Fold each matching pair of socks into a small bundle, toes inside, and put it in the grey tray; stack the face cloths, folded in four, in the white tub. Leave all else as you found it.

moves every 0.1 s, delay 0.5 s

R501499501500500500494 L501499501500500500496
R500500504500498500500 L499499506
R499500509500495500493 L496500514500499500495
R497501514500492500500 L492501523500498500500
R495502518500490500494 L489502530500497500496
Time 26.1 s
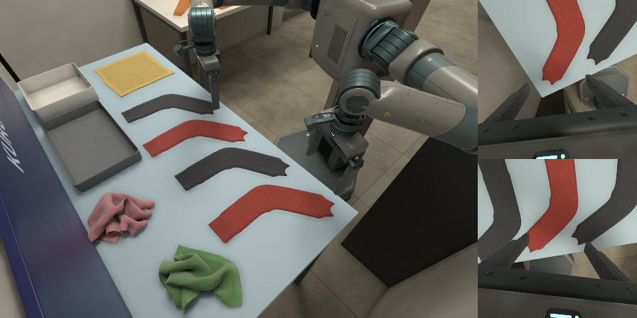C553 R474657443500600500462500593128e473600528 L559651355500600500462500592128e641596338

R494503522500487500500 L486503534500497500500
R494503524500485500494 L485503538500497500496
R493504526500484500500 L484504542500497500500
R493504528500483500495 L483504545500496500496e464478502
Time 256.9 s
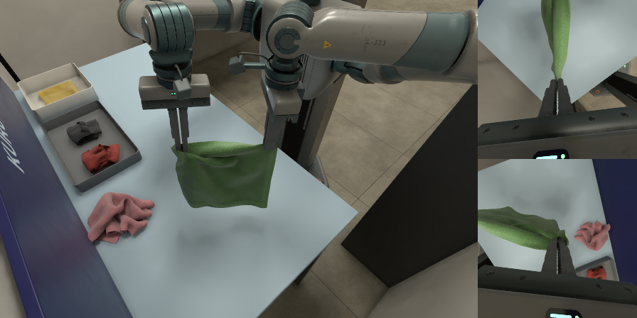C553 R467620351493599488404491475004e435577433 L518620356496600496481503598004e602549342

R490496531503483503500 L477497563503480500500
R491497529503484503500 L479497559503482500500e462476532
R492497526503485503500 L480498553503484500500e466480531
R494497521502487502500 L483498545502486500500e471484528
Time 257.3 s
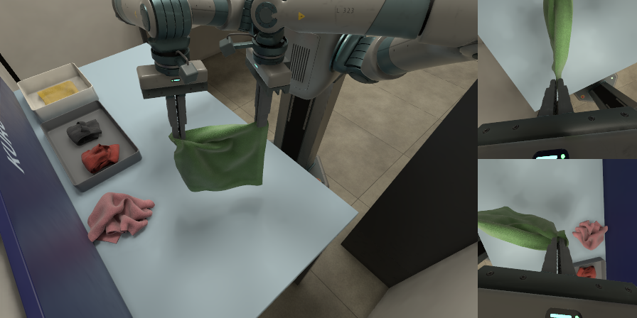C553 R464619358492599489409488460003e432574439 L513619372498600496463503593004e594542347

R495498517502490502500 L487498536502488500500
R497498512501493501500 L492498524
hold
hold
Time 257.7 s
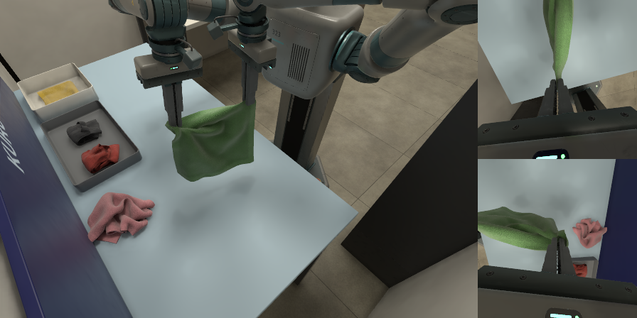C553 R461618368491599490418487444003e427571446 L506618391500600498444501583004e582533357

hold
hold
hold
hold
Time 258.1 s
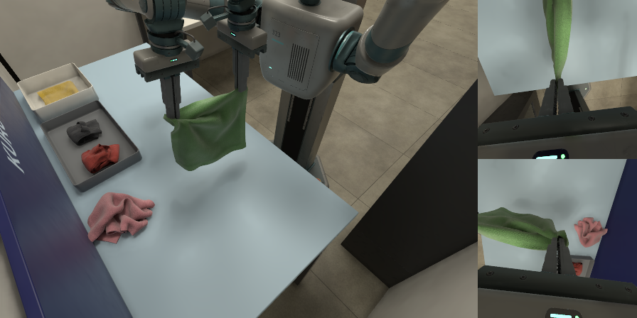C553 R459617374490599491426486434003e424571450 L501617404500600500433500575004e574528365

hold
R501499500 L501500501
R502499499 L502500501
hold
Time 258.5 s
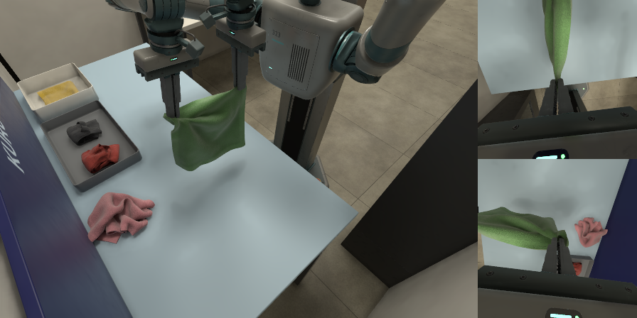C553 R459617374490599491427487433003e424571451 L501617404500600500433500574004e573528365

hold
L501499500
hold
hold
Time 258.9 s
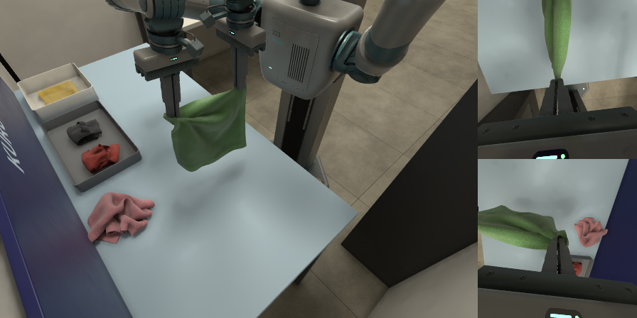C553 R459617374490599491427486433003e424571450 L501617404500600500433500574004e573528365

hold
hold
hold
hold
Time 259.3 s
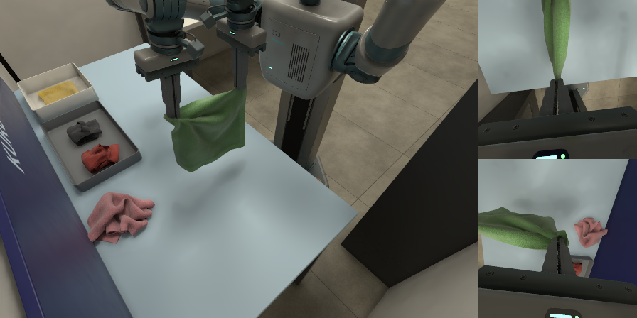C553 R459617373490599491427486433003e424571450 L501618404500600500433500574004e574528365

hold
hold
hold
hold
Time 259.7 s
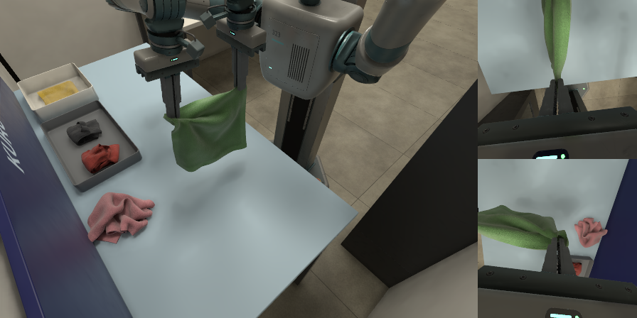C553 R459617373490599491427486433003e424571450 L501618404500600500433500574004e574528365

hold
hold
hold
hold
